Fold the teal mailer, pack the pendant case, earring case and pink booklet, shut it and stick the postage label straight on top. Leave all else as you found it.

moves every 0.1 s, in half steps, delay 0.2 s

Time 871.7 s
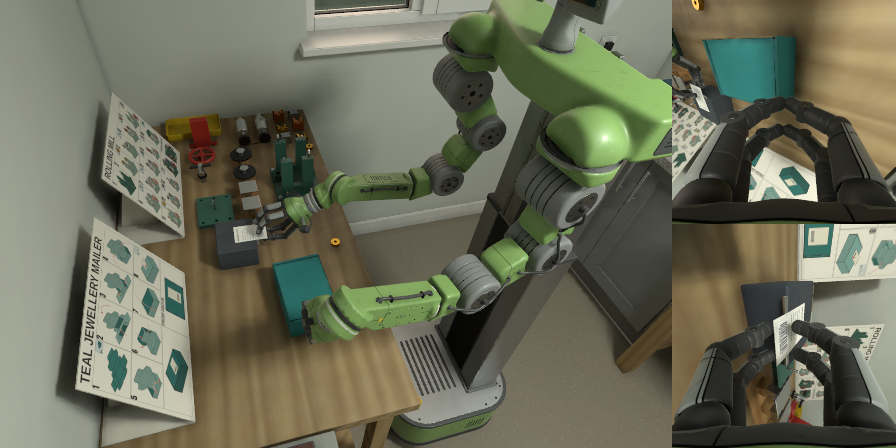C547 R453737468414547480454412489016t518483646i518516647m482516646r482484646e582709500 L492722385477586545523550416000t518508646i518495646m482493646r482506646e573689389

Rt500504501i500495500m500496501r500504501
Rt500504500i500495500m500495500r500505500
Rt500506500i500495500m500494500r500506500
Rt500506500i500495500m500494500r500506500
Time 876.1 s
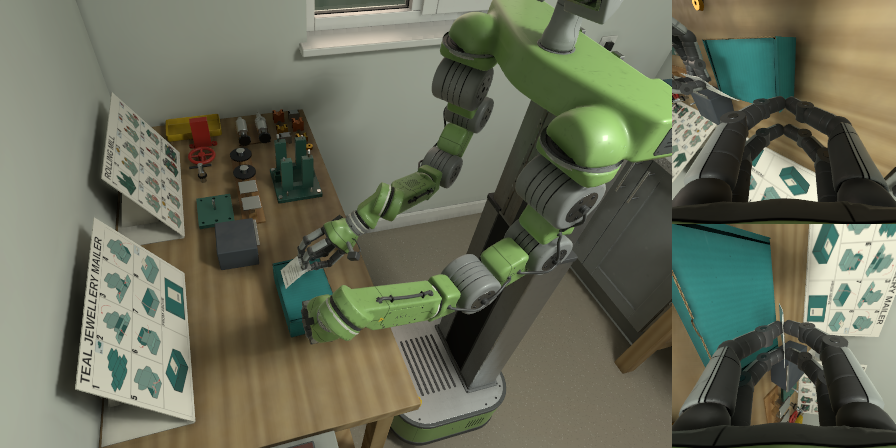C547 R485721428424561476442421483000t518493646i518506647m482507646r482494646e580703501 L492722385477586545523550416000t518508646i518495646m482493646r482507646e573689389

R513522503502498493500
R515524506504498492500
R515524506502500490500 L493502519503500503500r500497499
R512522505502500490500 L474510550508502506500
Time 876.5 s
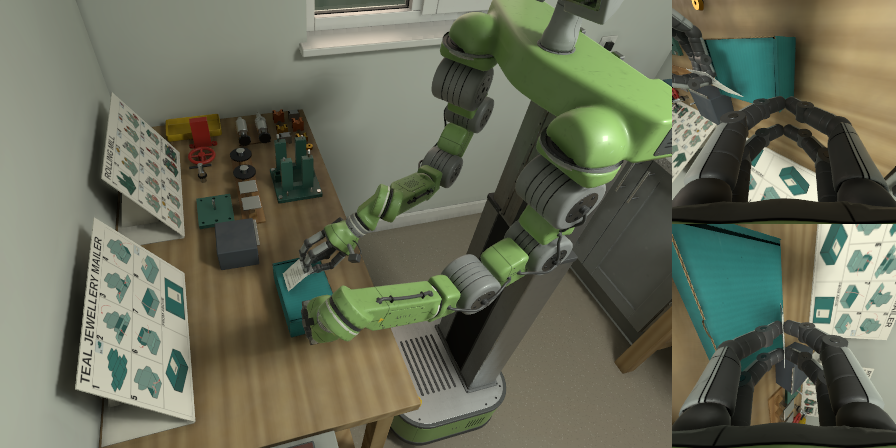C547 R487725428427564476439423482000t518493646i518506647m482507646r482494646e580703501 L492722385477586545523550416000t518508646i518495646m482493645r482506645e573689389

R512524505504500489500 L462514573510502510500
R512524505504500489500 L457516580512502511500
R511524504504500489500 L457514583512502511500
R510524502502500490500 L458514581512502511500
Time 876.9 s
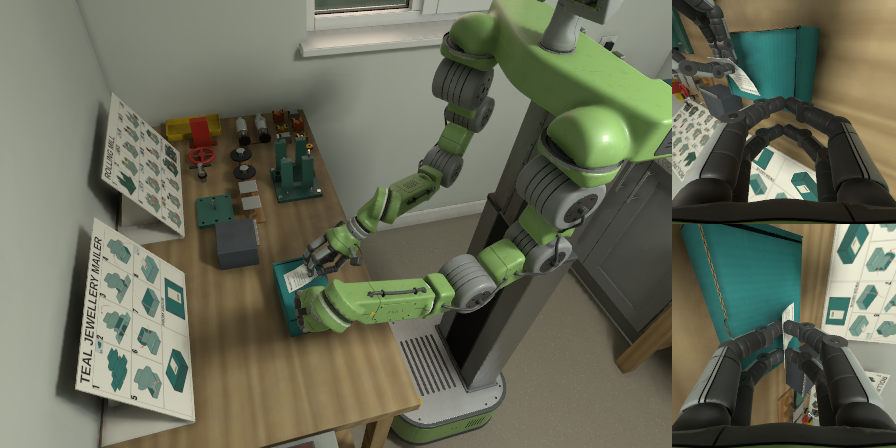C547 R490730429432570478433429480000t518493646i518506647m482507646r482494646e580703501 L486724395474582550519556419000t518508646i518495646m482493645r482507646e572692391

R508520504502500493500 L460514580512502511500
L461516579512502511500
L468518571508500509500
L481520555
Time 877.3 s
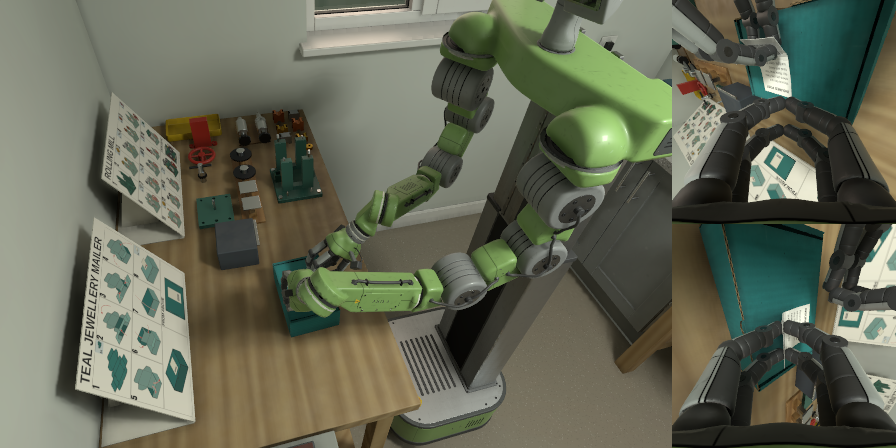C547 R491735429436574479429433479000t518493646i518506647m482507646r482494646e580703501 L476728414469575559513564425000t518508646i518495646m482493645r482507646e569695395

L490520542m500504499
L495522535501500502500
L498522525
Ri500492497r500504499 L500522513r500496499
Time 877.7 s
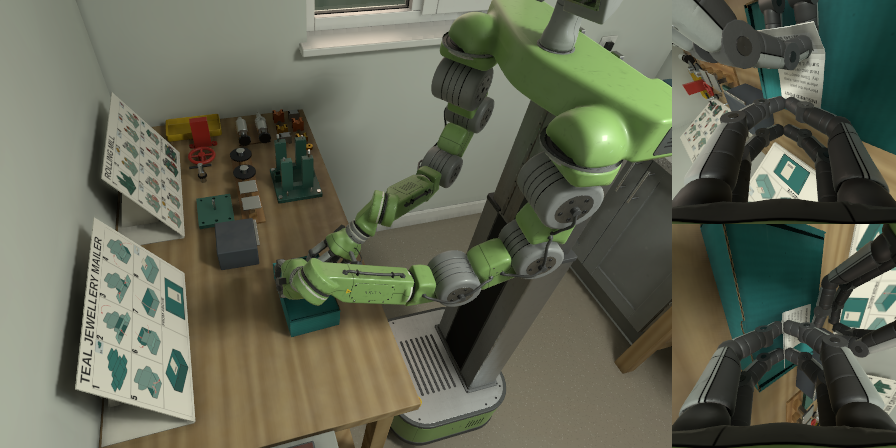C547 R491735429436574479429433479000t518493646i518506647m482507646r482494646e580703501 L472733424468574560512566425000t518508646i518495646m482494646r482507646e568697398

L501520504
L504520502
L504520502t500499499i500506497m500505497r500495497
R500500500 Lt500502501i500505498m500504499r500496499
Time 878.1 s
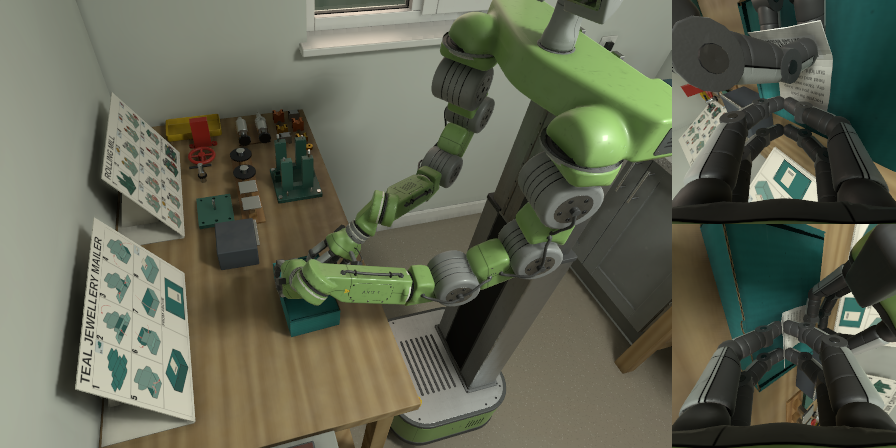C547 R491735429436574479429433479000t518493646i518506647m482507646r482494646e580703501 L472736426467573560512566426000t518505645i518493647m482494646r482507646e568698399

Lt500502501i500507497m500505498r500495498
Lt500503501m500505498r500495498
hold
R500496500498500501500t500502499i500497498m500497499r500502499 Lt500504501
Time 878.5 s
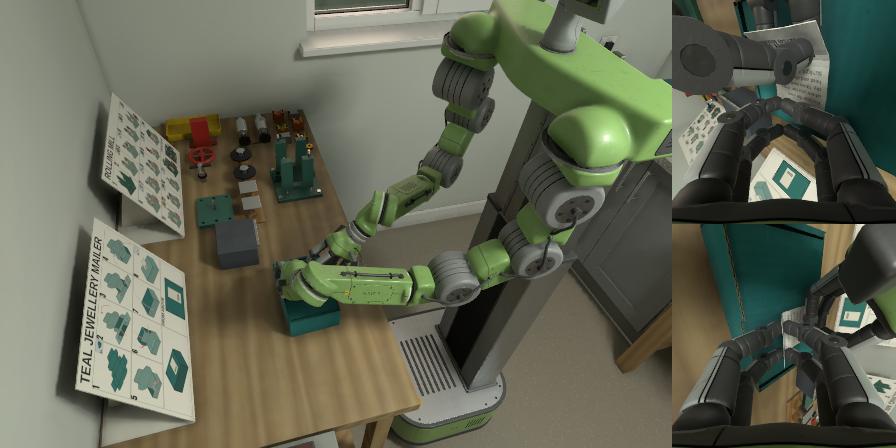C547 R491735429436574479429433479000t518493646i518506647m482507646r482494646e580703501 L472737425467573560512566426000t518502643i518491647m482494646r482506646e568698399

R497494500498500507500t500501500i500500501m500499500r500501500
R497494500496500511500t500499500i500501500m500501500r500499500 Lr500496498
R497494500496500514500t500498500i500502500m500502500r500498500 Lt500504502i500507498
R498494501496500514500t500497500i500502500m500503500r500497500 Lm500504498
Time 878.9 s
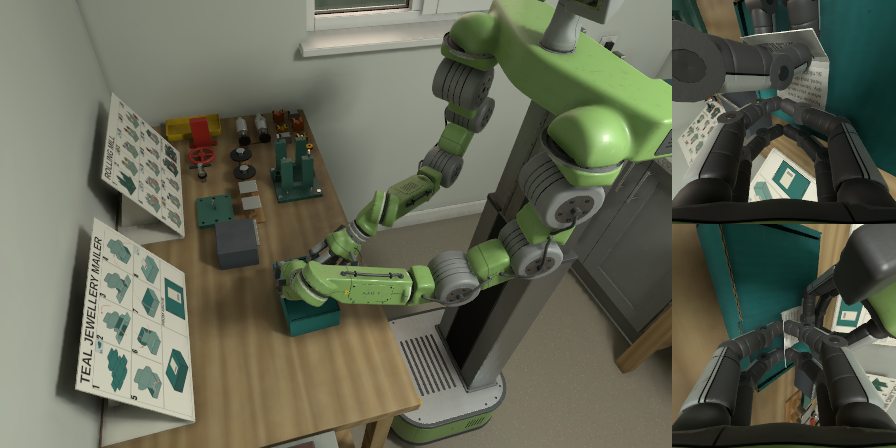C547 R491734429434572479431431479000t518493646i518507647m482507647r482493647e580703501 L472737426467573560512566426000t518502642i518491647m482494646r482506646e568699399

R501494502496500511500t500497500i500503500m500503500r500496500 Lt500505502i500506498
R504492502496500508500t500490500i500510500m500508500r500490500
R504496502t500485500i500513500m500511500r500485500
R504500502t500485500m500510500r500485500 Lr500497498
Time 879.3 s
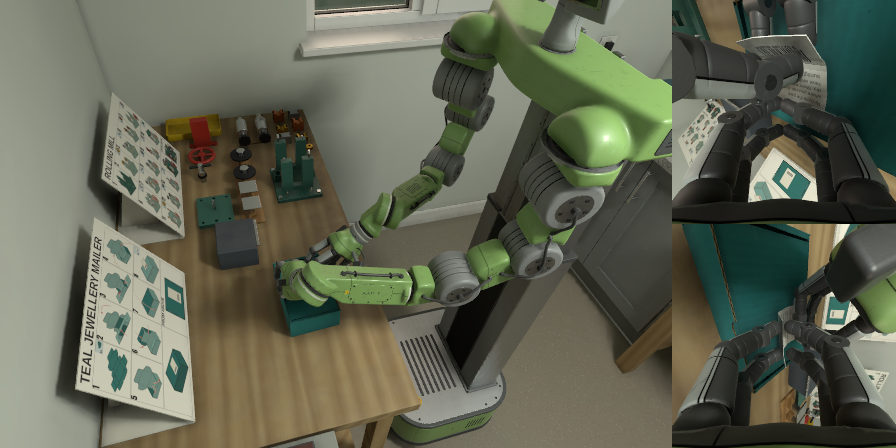C547 R491733429428566477437425481004t518489646i518509647m482510647r482490647e582704504 L472737426467573560512566426000t518503642i518491647m482493646r482506645e568699399

Rt501490499i500506500r500488499
R507498502
R510500502i500497499m500498499r500497499
R511500504t500505499i500491497m500492498r500506499 Lt500506503m500504498
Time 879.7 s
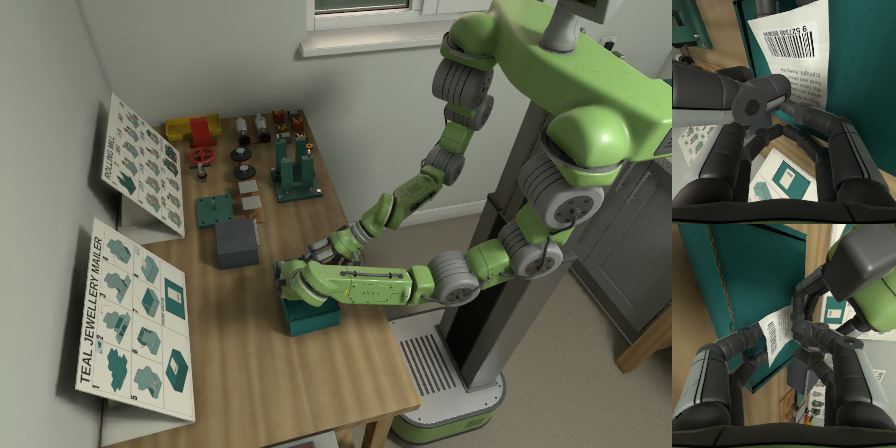C547 R490733429427564476438423482031t518473646i518521647m482521647r482476646e582704504 L472737426467573560512566426000t518502641i518491647m482493646r482506645e568699399

Rt500507499r500507499 Li500505498
Rr500507499
R507498502t500503500m500497499
Rt500502500i500498500r500504499
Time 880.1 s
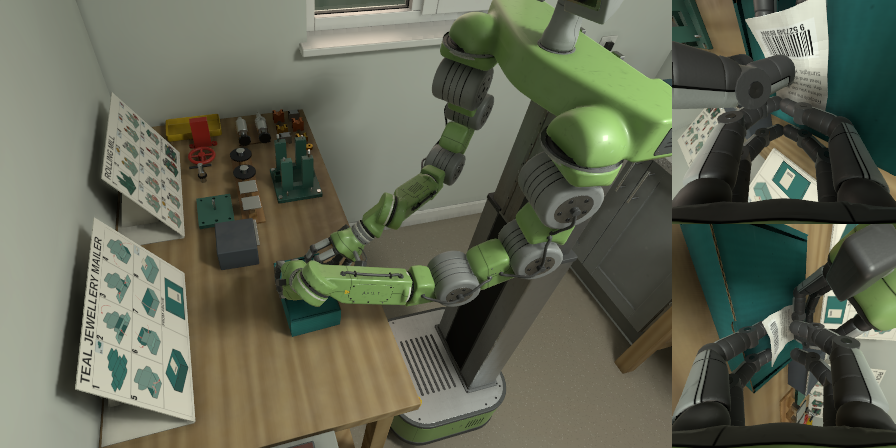C547 R491733430427564476438424482019t518478645i518513645m482514645r482481646e583704505 L472737426467573560512566426000t518502641i518491647m482493645r482506645e568699399

R507498502i500500501r500501500
Rt500500501m500500501
R506498501m500501501 Lt500507503m500503498r500497499
R507498502t500498501i500509502m500509502r500495501 Li500505498
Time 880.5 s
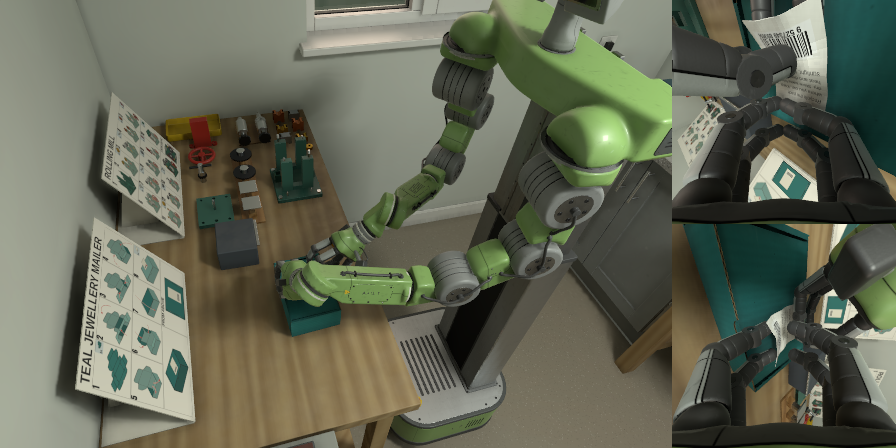C547 R492733430427564476438424482015t518481645i518512645m482512644r482484646e583704505 L472737426467573560512566426000t519502641i518491647m482493645r482506645e568699399

Rr500494501
Rr500494500
R505500503r500496500 Lt500507503
Li500504498
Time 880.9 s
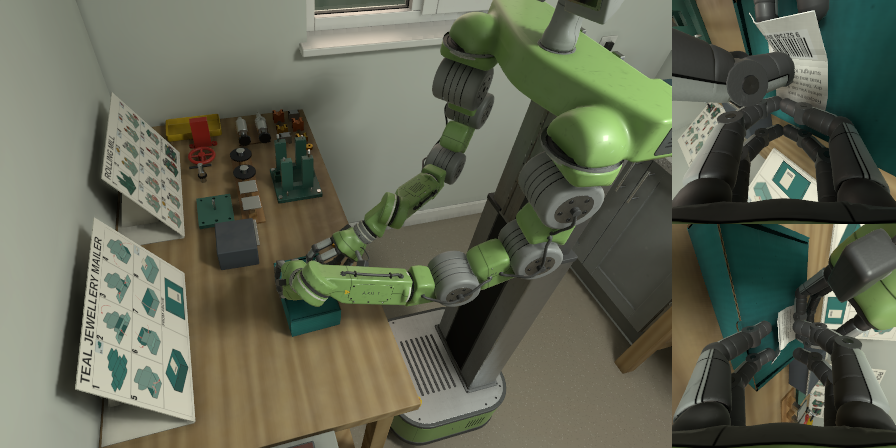C547 R492733430427564476438424482024t518479646i518519647m482520646r482480647e583704506 L472737426467573560512566426000t519502641i518491647m482493645r482506645e568699399

hold
R501500502r500501500
hold
R504498502
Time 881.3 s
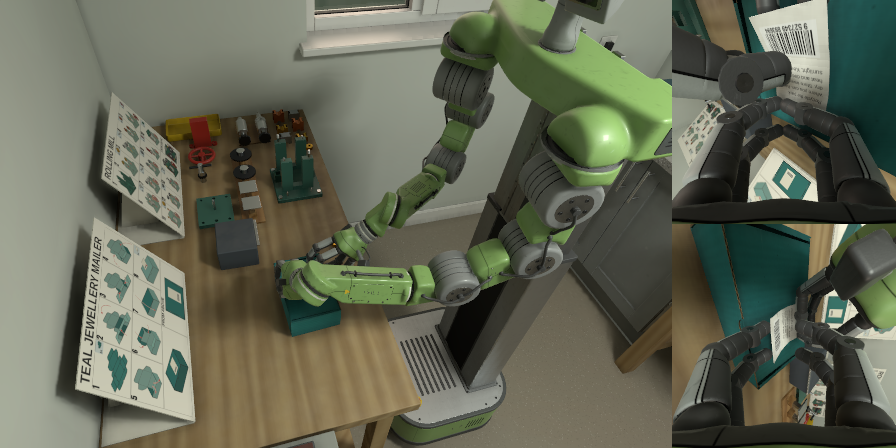C547 R493733430428565476438424482026t518479646i518521647m482521646r482477647e584704506 L472737426467573560512566426000t519503640i518491646m482493645r482506645e568699399

Rr500501500
R503500500 Lr500498498
R503500500
R504500502
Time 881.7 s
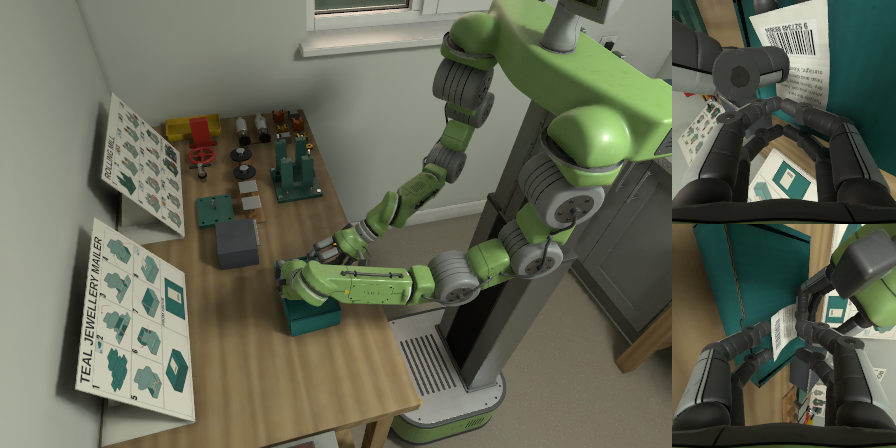C547 R493733430428565476438424482026t518479647i518521647m482521646r482478647e584704507 L472737426467573560512566426000t519503640i518491646m482493645r482506645e568699399

R507498502 Lr500498499
R508498501
R510500502
R507500502
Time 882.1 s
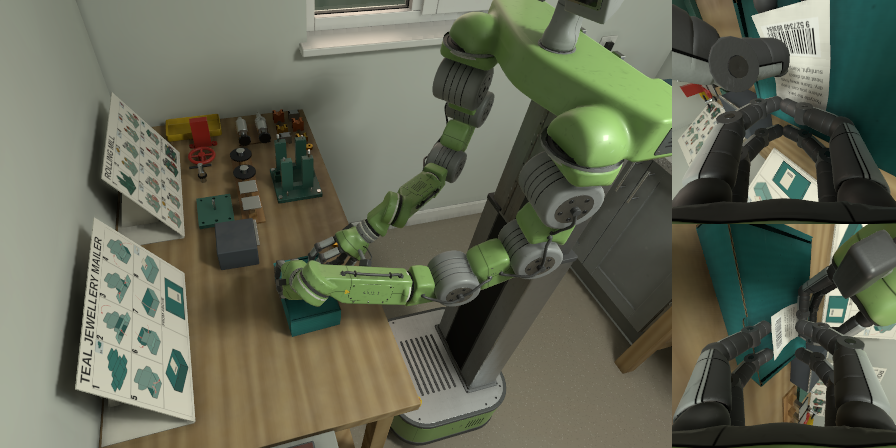C547 R494733431428565476438424482026t518479647i518521647m482521646r482479647e584704507 L472737426467573560512566426000t519503640i518491646m482493645r482506644e568699399

R504500502
hold
hold
hold
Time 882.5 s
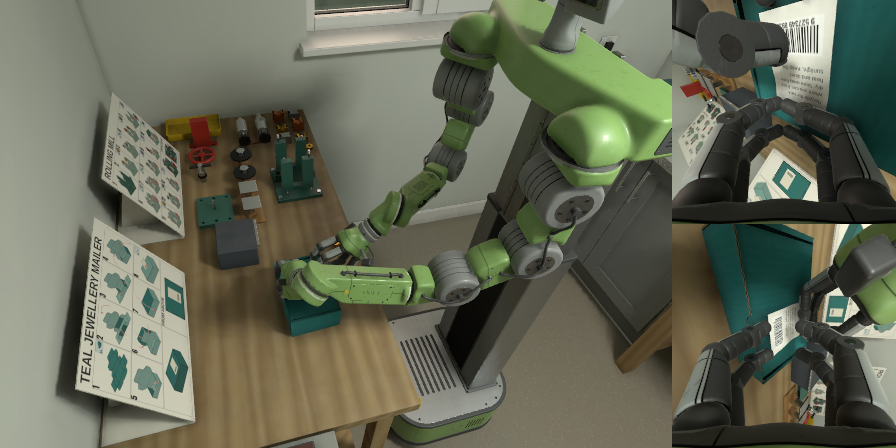C547 R495733431427565476438424482026t518479647i518521647m482521646r482479647e585703508 L472737426467573560512566426000t519503640i518491646m482493645r482506644e568699399

hold
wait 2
Lr500498499
hold
hold
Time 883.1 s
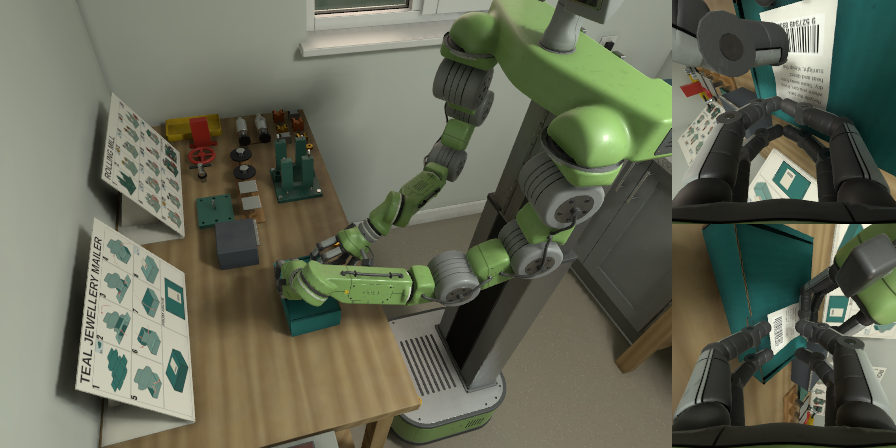C547 R495733431428565476438424482026t518479647i518521647m482521646r482479647e585703508 L472737426467573560512566426000t519503640i518491646m482493645r482506644e568699399

Lm500503499
hold
hold
hold
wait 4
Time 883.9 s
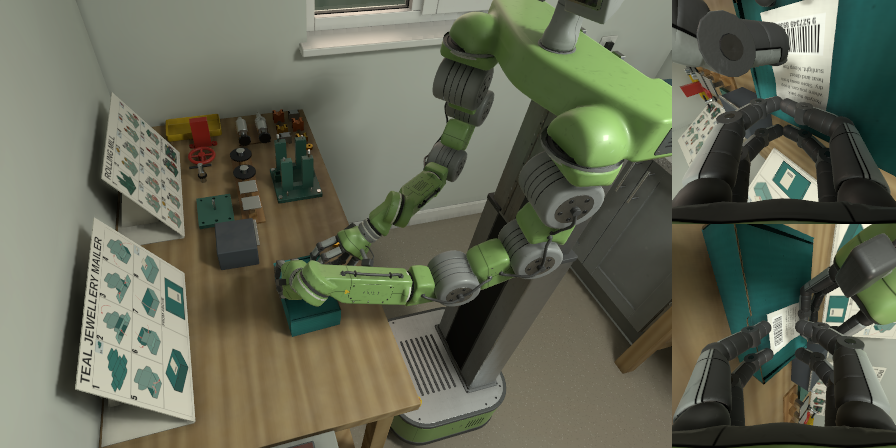C547 R495733431428565476438424482026t518479647i518521647m482521646r482479647e585703508 L472737426467573560512566426000t519503640i518491646m482493645r482506644e568699399

hold
hold
hold
hold
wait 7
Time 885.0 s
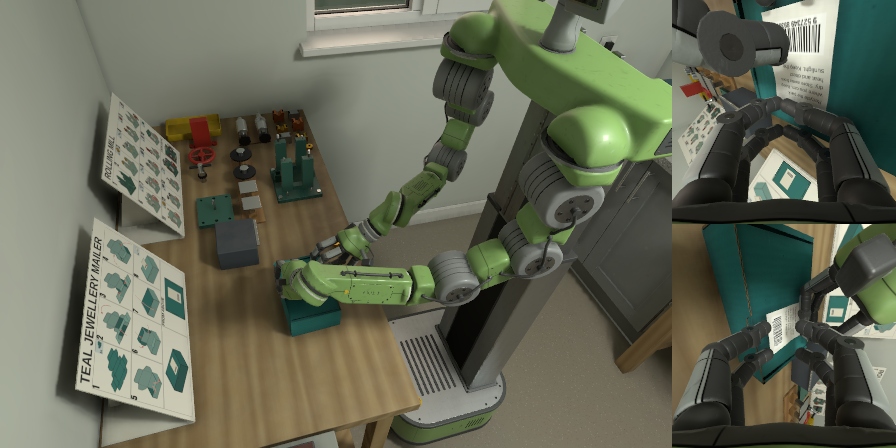C547 R495733431428565476438424482026t518479647i518521647m482521646r482479647e585703508 L472737426467573560512566426000t519503640i518491646m482493645r482506644e568699399

hold
hold
hold
hold
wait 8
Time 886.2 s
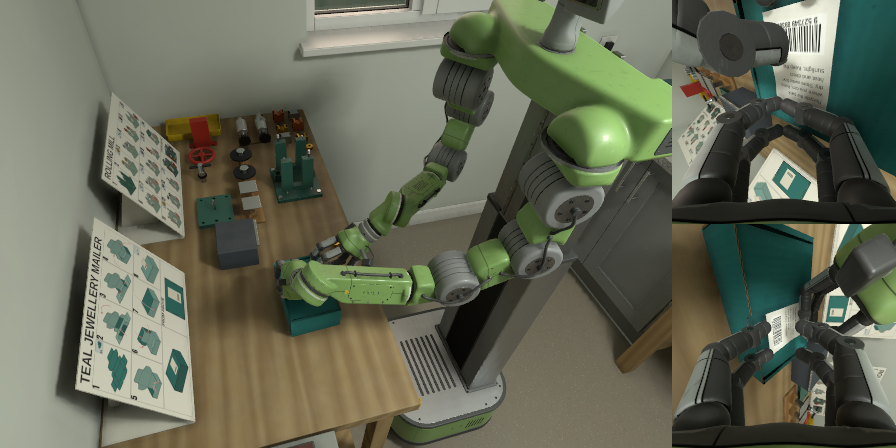C547 R495733431428565476438424482026t518479647i518521647m482521646r482479647e585703508 L472737426467573560512566426000t519503640i518491646m482493645r482506644e568699399

hold
Lt500507503
hold
hold
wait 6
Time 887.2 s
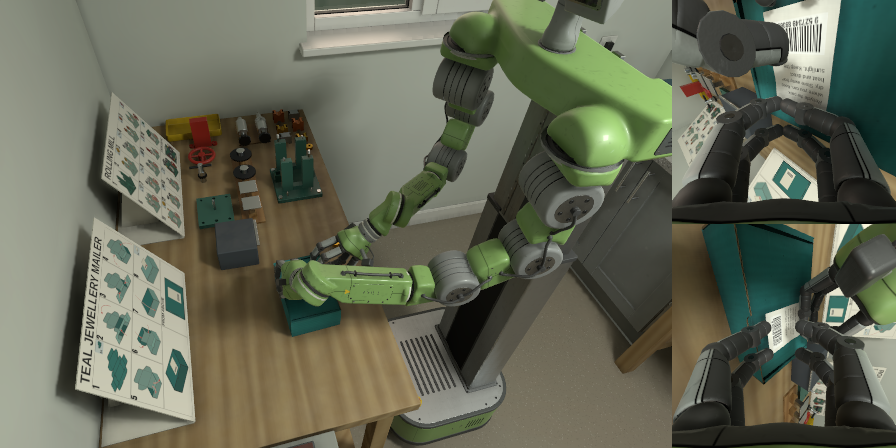C547 R495733431428565476438424482026t518479647i518521647m482521646r482479647e585703508 L472737426467573560512566426000t519503640i518491646m482493645r482506644e568699399

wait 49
Lt500506503
hold
hold
hold
hold
hold
hold
hold
hold
hold
hold
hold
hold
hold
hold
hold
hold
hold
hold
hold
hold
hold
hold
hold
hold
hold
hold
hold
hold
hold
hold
R518496506502500496500 L504498499m500502499r500499500
R533494514504500489500t500497500i500503500m500503500r500497500 L504486499t500511505i500498500m500497500r500505501
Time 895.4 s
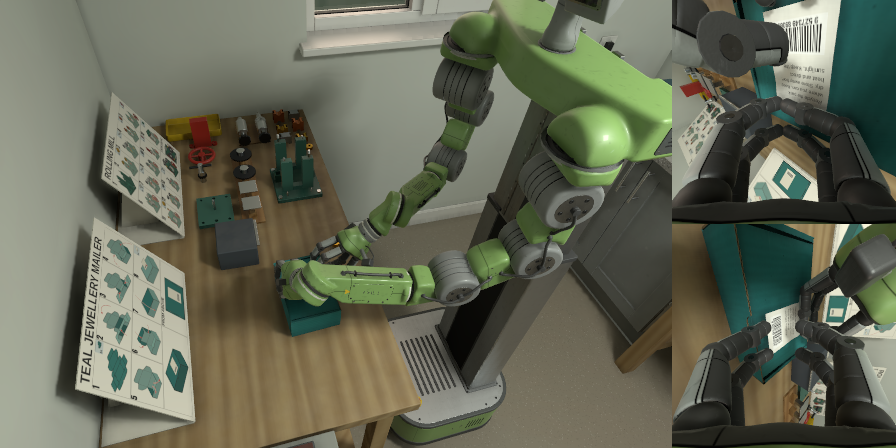C547 R495733431428565476438424482026t518479647i518521647m482521646r482479647e585703508 L472737426467573560512566426000t519503640i518491646m482493645r482506644e568699399

R531492537506498485500t500492500i500509500m500508500r500492500 L504476499t500518505i500488502m500487502r500514502
R518492560506498479500t500487500i500514500m500514500r500486500 L506472501497500500500t500518504i500484502m500482502r500518502
R507492580508500475500t500484500i500517500m500517500r500483500 L521482506477498488500t500511502i500487501m500486501r500514501
R495492588510500474500t500482500i500518500m500518500r500482500e521496488 L533492512454496476500t500504501i500494500m500493500r500507500
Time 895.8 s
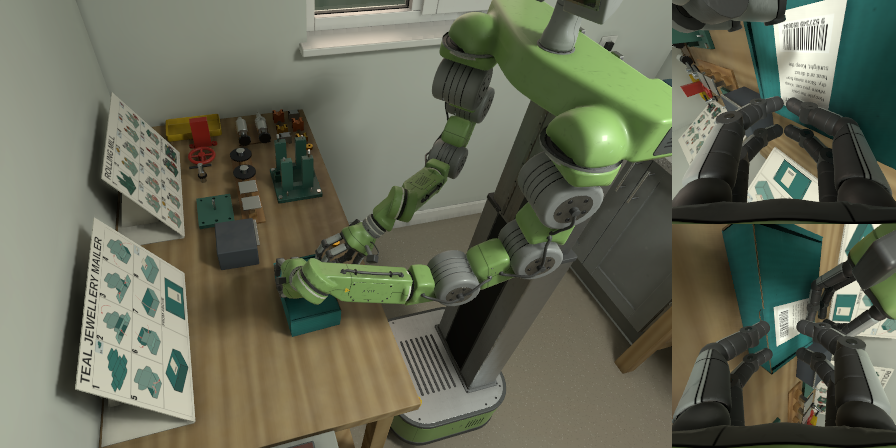C547 R500732434432570477433428480032t518475647i518524647m482524647r482476647e586702511 L472735426467573560512566426007t519513644i518489646m482490645r482511645e568698399

R472484583511500473500t500486500i500515500m500514500r500486500e498506463 L540496514440494469500t500500501m500499500r500501500
R451476572511500473500t500492500 L541498512439492467500t500498500i500501499m500501500r500499500
R433466560511500473500i500504499 L540498511439492467500t500498500m500502500r500498500
R427464553510500471500 L537504511442494468500t500498500i500502499m500502500r500498500
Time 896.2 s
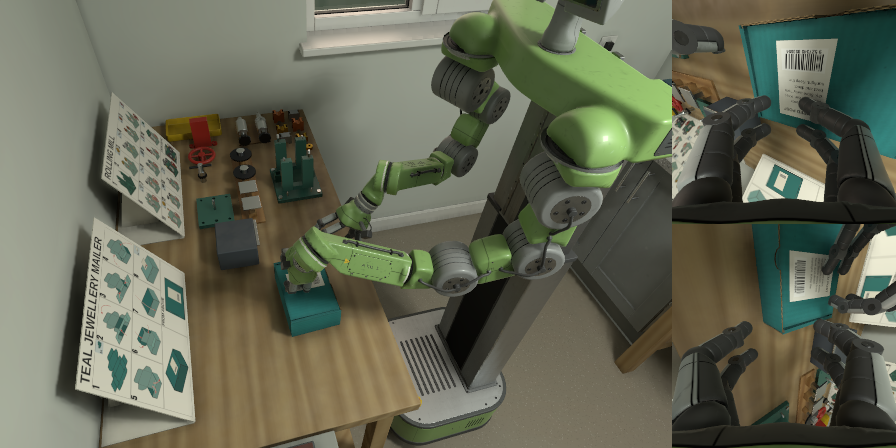C547 R498730453448584482420445475075t518454647i518545647m482545647r482455647e588700506 L479733427480593532524536410030t519523646i518477647m482477646r482524646e566691406

R424460550511500473500 L524512506462496479500i500501500m500502500r500498500e474488534
R430462547511500475500e436480475 L510522502i500501500e490508513
R459474532507502484500 L506524501496500498500t500499500i500501500r500499500
R488486510 L504516499m500501500r500499500
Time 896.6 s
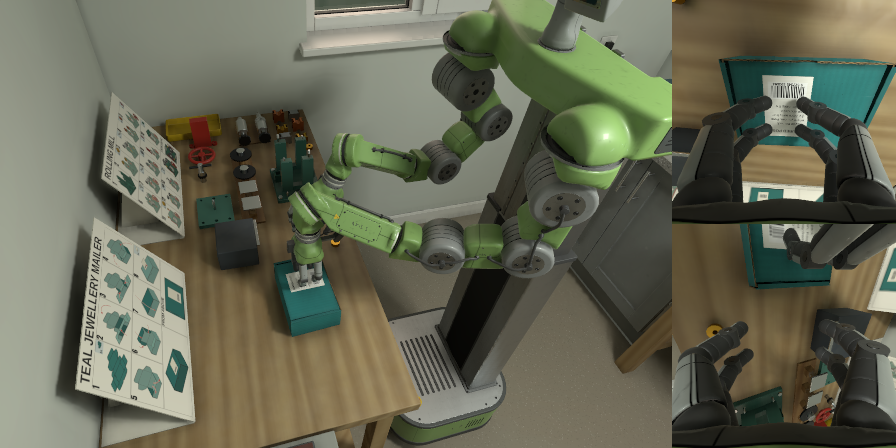C547 R483723465466593488411464471079t518452647i518547646m482547647r482453647e569694496 L485735428497600500531501405026t519521646i518479647m482479646r482521646e562688413

R503496500
L507508499i500501500m500501500r500497500
L507494499t500497499i500505499m500505499r500495499
L508482501t500492498i500511497m500512497r500489497
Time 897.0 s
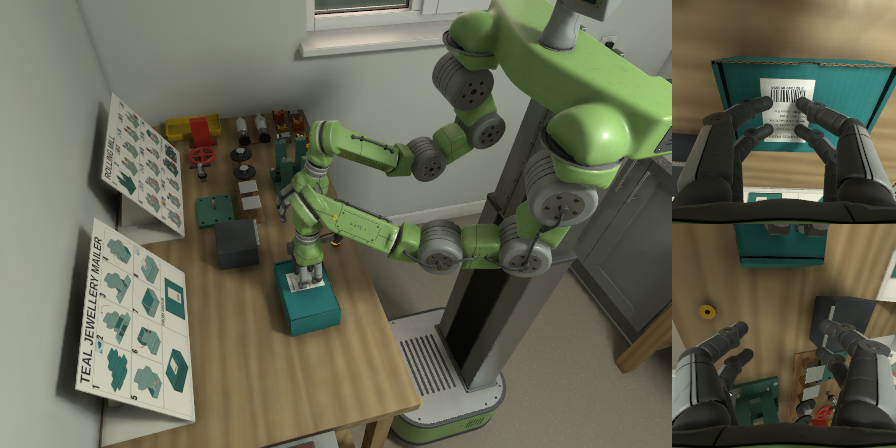C547 R479721468471595491409470471079t518452647i518547646m482547647r482453647e565692495 L485737428496600499531500405024t519520646i518480646m482480646r482521646e562689413

L519482505t500489496i500516494m500516494r500485494
L533496509t500502501i500497501m500496501r500503501
L528508508m500491503
L511514504i500489504
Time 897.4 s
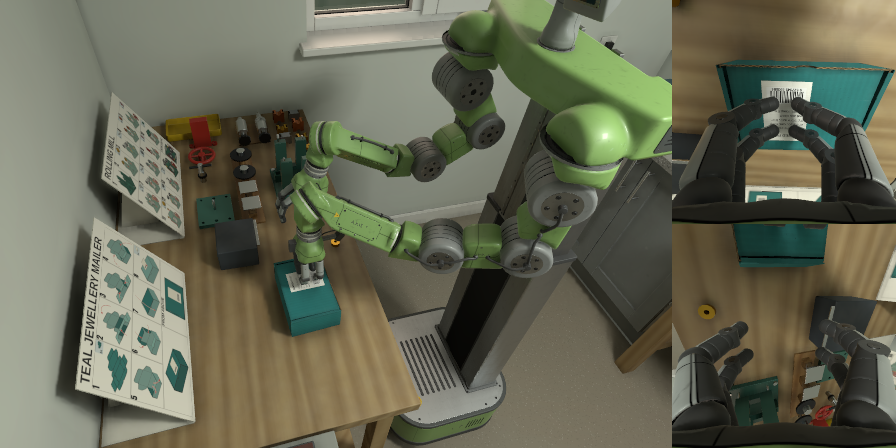C547 R479721468471595491409470471079t518452647i518547646m482547647r482453647e565692495 L488735429497600499531500405003t519511643i518492642m482492643r482509642e565688413

L503518500t500503501
L500516497
L502510499
L502508499m500498501r500501501
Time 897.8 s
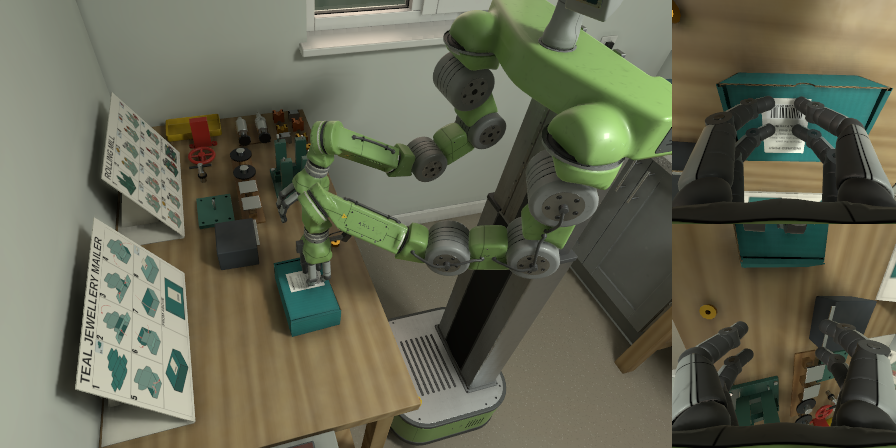C547 R479721468471595491409470471079t518452647i518547646m482547647r482453647e565692495 L490737430497600499531500405021t519519646i518482646m482482646r482518646e566689413

L499494498i500498501
L491480495t500501501r500502501
L463480487r500501500
L442490480
